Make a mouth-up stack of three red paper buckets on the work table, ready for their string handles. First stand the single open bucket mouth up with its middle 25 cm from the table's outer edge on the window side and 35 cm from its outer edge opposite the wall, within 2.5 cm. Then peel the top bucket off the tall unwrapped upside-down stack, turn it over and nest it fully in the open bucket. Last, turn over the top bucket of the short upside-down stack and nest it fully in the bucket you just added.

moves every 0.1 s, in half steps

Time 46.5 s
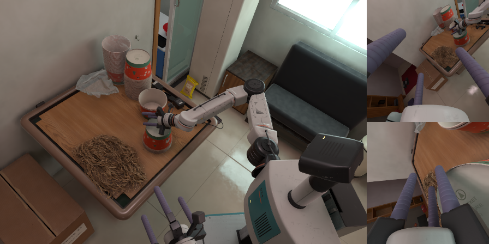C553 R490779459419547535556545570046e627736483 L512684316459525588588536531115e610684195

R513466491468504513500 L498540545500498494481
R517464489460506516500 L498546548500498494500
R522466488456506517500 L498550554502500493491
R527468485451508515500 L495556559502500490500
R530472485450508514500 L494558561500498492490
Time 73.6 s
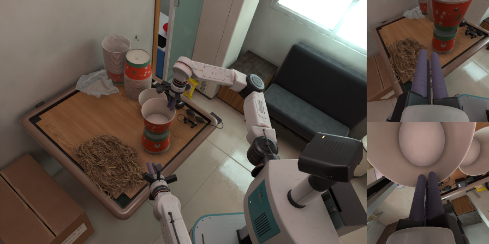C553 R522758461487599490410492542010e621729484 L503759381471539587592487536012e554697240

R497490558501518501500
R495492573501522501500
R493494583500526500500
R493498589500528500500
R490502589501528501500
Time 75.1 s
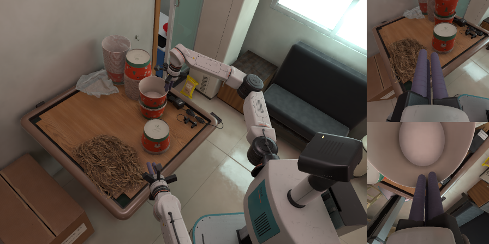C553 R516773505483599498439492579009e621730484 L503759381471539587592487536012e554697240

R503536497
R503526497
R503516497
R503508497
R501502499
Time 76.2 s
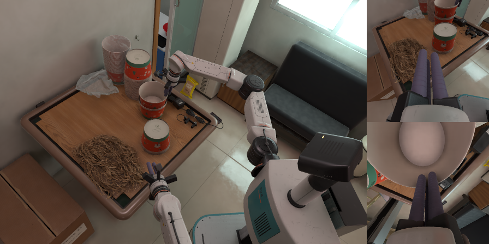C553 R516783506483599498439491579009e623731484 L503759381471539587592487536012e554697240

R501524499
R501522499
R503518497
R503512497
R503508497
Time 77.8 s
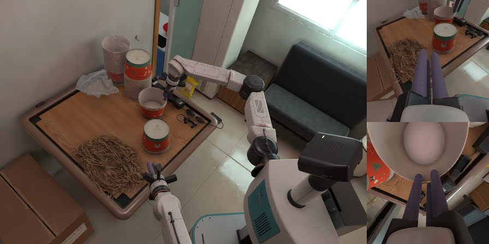C553 R516790506483599497439492579024e623731484 L503759381471539587592487536012e554697240

R501498499500500500507
R504494499
R504492499
hold
hold
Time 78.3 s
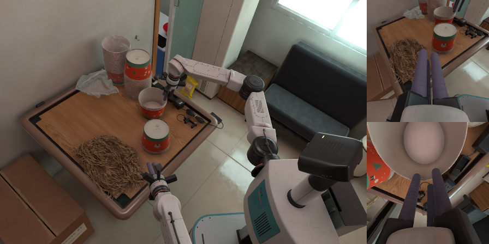C553 R517789506483599497439492579031e623731484 L503759381471539587592487536012e554697240

hold
R503480497
R506462495
R510458490501506501500
R510462485501510501500
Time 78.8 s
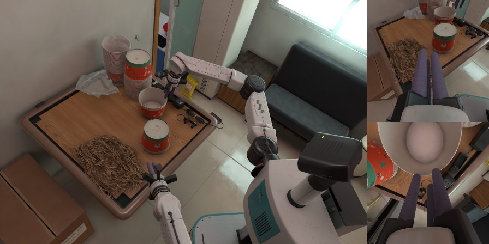C553 R518782505483598498441491581031e624731484 L503759381471539587592487536012e554697240

R515472472500512503500e520492498
R521484461500516503500
R527500447500518503500
R532514435501518504500
R535528426501518504500
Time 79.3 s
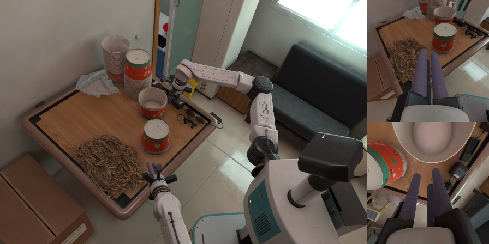C553 R524782491479598502455488589031e634731483 L503759381472539587592487536012e554697240

R538536421498520504500
R540538422498520504500
R541538424501520504500
R539536428500520503500e537502493
R536532433498522504504
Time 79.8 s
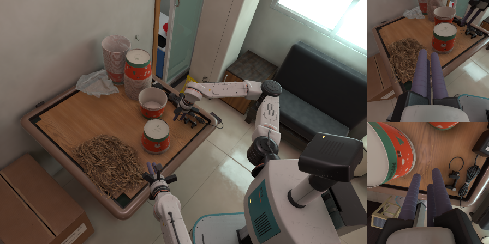C553 R534793471477597507474487596031e646733480 L503759381472539587592487536012e554697240

R535530438498522504500
R530528439501520504513
R522528439501520504500
R516528435498520504512
R511528435500518503500
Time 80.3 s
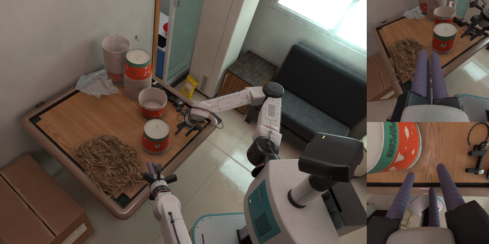C553 R540802454474596512494486599056e650735479 L503759381471539587592487536012e554697240

R505530435500514503512
R495528439
R485524446500502500508
R475518455
R469514466
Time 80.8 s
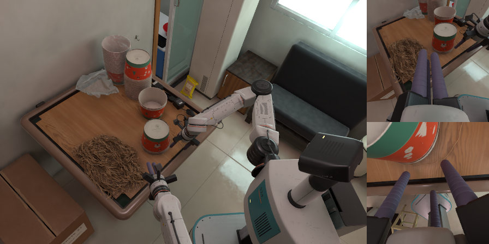C553 R536809439474596514499485599076e637735482 L502759381471539587592487536012e554697240

R467510476
R471506483
R483500491
R496498496
hold
hold
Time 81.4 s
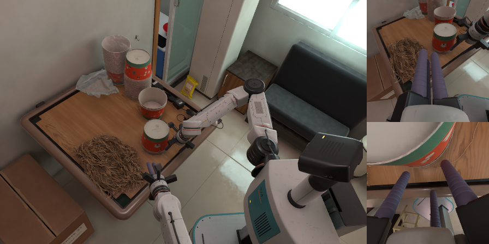C553 R531811436474596514499485599076e627735483 L503759381471539587592487536012e554697240

hold
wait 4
R496498501
R490498507
R487498507
R489498502500502500500
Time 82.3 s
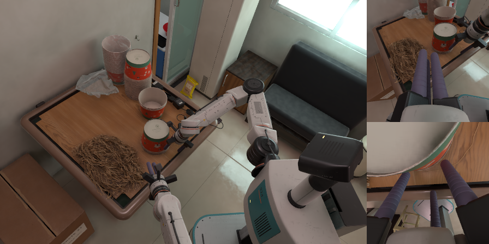C553 R529811438474596514499485599076e626735483 L503759381471539587592487536012e554697240

R487498504
R484498509
R481498512501500501500
R475498515
R470498517501500504500
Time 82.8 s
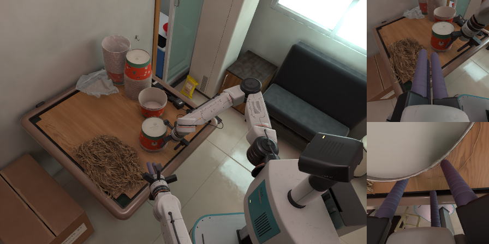C553 R523811441474596514500485599076e622735484 L503759381471539587592487536012e554697240

R465498519
R462498521501498504500
R460498524
R457498527503498503500
R452496528503498503500
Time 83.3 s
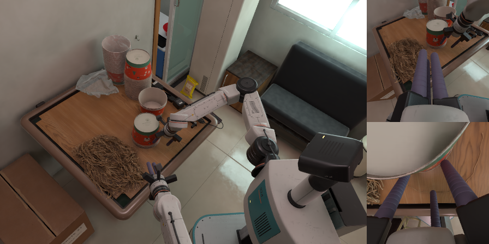C553 R512811447471595515499484599076e616735483 L503759381471539587592487536012e554697240

R449496531503498506500
R449498531503496506500
R447498531501496504500
R444498531501496504500
R444498531503496506500
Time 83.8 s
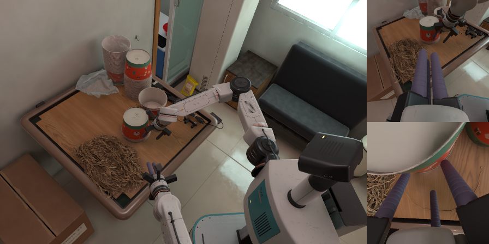C553 R499811455468593515497483598076e608735483 L503759381471539587592487536012e554697240

R444498531503496506500
R444496531503496506500
R441496530503496506500
R441496528501496504500
R442496526503496503500
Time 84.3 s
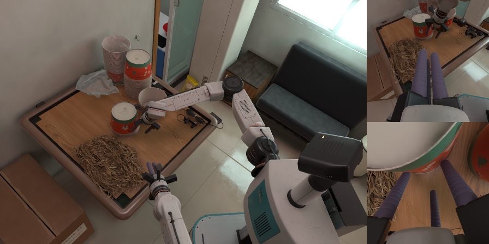C553 R481811465464592516493481598076e597733480 L503759381471539587592487536012e554697240

R444496528504496504500
R445498526503496506500e458506487 Le499502501
R448498524
R450498519501498504500
R451496518503498506500
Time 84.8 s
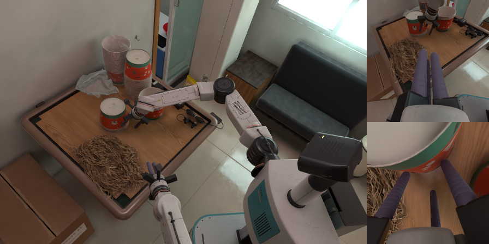C553 R465811472460590516491479597076e586734477 L503759381471539587592487536012e554697240

R456498517503498506500
R458496517
R461496514501500504500
R467496512
R473496509503500503500
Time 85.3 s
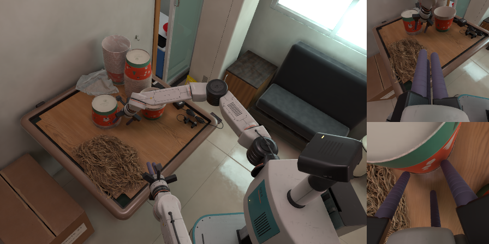C553 R453812476457589516490477597076e577734473 L503759381471539587592487536012e554697240

R479496506
R483496505
R491496503
hold
hold
hold
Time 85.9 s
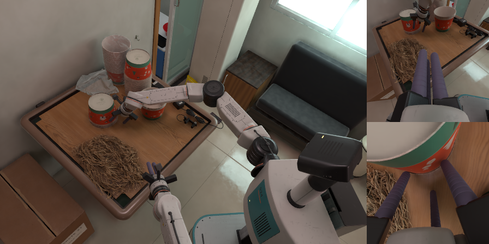C553 R449812478457588517490477597076e574734471 L503759381471539587592487536012e554697240

hold
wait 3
R520482489501500504500 L503498497500500500523
R539468480501500507500 L503498497500500500540
R549454476501498507500 L504496499501500501540
R549444473504498507506 L504496499501500501540
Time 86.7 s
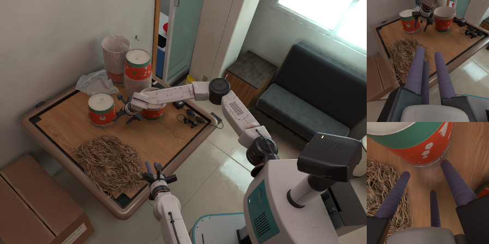C553 R456806475453586518491475596076e582733475 L503759382471539588592487536042e554697240

R545430469505498509500 L501498499500500500539
R540418463504498510517 L501498499500500500540
R532406462502498511500 L501498499500500500528
R528400460504498510512 L503498497500500500522
R528398457504498510500
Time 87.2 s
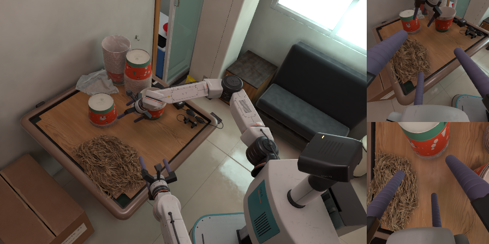C553 R466784465444580520492470595105e596731480 L503759382472539588592487536116e554697240

R529398454504498510511
R529404454504498510500
R529412454504500510500
R528420457503500509500
R525430460504498507500
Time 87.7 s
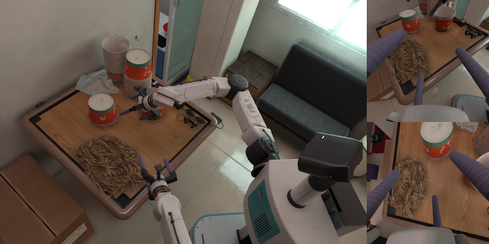C553 R473759453436574522494467594116e601730481 L503759381472539588592487536116e554697240

R522440465504498507500
R519452471
R512472483500500503500
hold
hold
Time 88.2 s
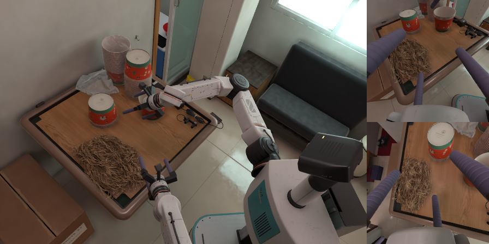C553 R477749447433571523495465593116e601729481 L503759381472539588592487536116e554697240

hold
hold
R503496497
hold
hold
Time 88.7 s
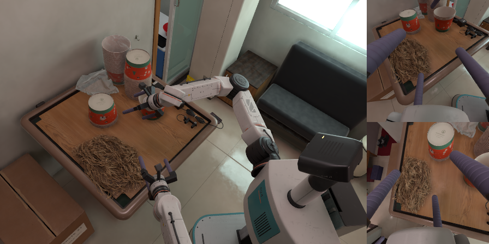C553 R477749447433571523495465594116e601729481 L503759381472539588592487536116e554697240

hold
hold
hold
hold
hold
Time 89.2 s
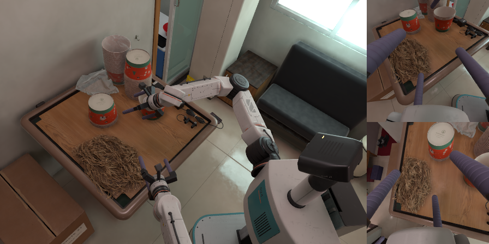C553 R477749447433571523495465594116e601729481 L503759381472539588592487536116e554697240

done
